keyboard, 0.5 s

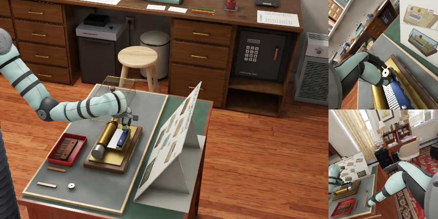R -532 815 825, 50 41 76, 80 10 -59, 81, tips 13 -10 103, 18 89 104, 3 90 105. L -112 994 1261, 0 100 0, -19 0 -98, 28, tips 13 -19 105, 18 -59 105, 3 -59 105. Base. Camera 1894, 2 58 81, 100 -4 0

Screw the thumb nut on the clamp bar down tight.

L> e1 x12 thumb -1 -2 0 index 0 7 0 middle 0 7 1
